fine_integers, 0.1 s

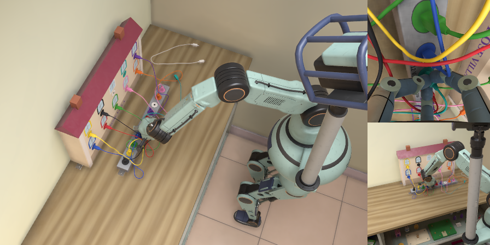R 591 177 847, 47 -36 -80, 66 -46 59, 2, tips 0 -4 142, 11 3 144, -11 3 144. Base. Camera 185 946 2420, 14 -47 -87, -93 -36 4
59064,17681,84704,22564,11741,3558,157,0,-405,14166,1072,341,14406,-1073,269,14427,0,0,0

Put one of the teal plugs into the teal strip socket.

59149,17633,83602,22578,11764,3518,2339,0,1319,12917,-2024,-1134,11913,2044,-1188,11835,2,7,1
